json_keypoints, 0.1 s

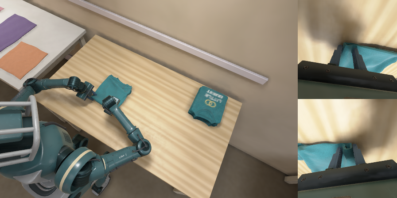R 435 -85 820, 21 16 -97, -98 -1 -21, 30. L 437 89 821, 21 -18 -96, 98 1 21, 30. Base. Camera 129 -481 1844, 42 20 -89, 49 -87 3
{"right": {"points": [410.1, -104.3, 935.4, 459.3, -85.0, 824.9, 410.6, -85.6, 814.3]}, "left": {"points": [412.2, 111.0, 936.2, 461.7, 89.6, 826.1, 412.7, 89.1, 815.6]}, "base": [0.0, 0.0, 0.000]}

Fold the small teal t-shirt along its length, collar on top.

{"right": {"points": [411.8, -104.2, 934.1, 458.2, -85.1, 822.3, 409.4, -85.7, 813.0]}, "left": {"points": [413.2, 110.3, 934.9, 460.5, 89.5, 823.7, 411.5, 89.0, 814.2]}, "base": [0.0, -0.1, 0.000]}
